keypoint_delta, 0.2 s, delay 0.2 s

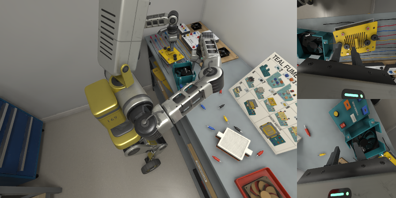R 242 656 642, -2 100 1, -98 -2 21, 44. L 100 643 852, 0 100 0, -1 0 100, 30. Base. Camera 1640, -9 83 55, 99 10 0

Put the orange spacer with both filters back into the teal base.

R509500433494501481507501518 L500500500 B500500500
